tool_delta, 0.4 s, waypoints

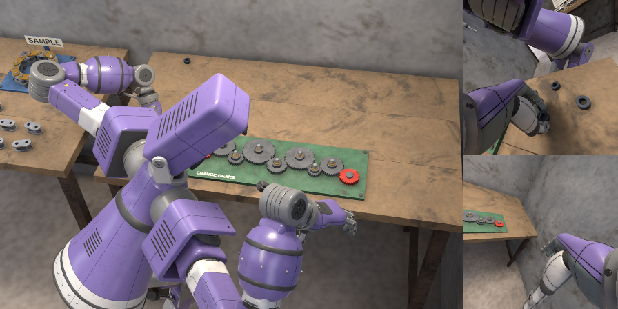R 125 1083 735, 0 100 0, 88 0 47, 96, tips 15 -12 123, 21 106 124, 4 106 125, -13 107 122. L -331 1373 1303, 0 100 0, -33 0 94, 21, tips 15 -29 124, 24 -66 125, 6 -64 126, -10 -40 66. Base. Camera 1390, -5 74 67, 100 6 0

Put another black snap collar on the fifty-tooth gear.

R500500501 L500500502500500500482t501490497i500505499m500506498r500500498 B500500500
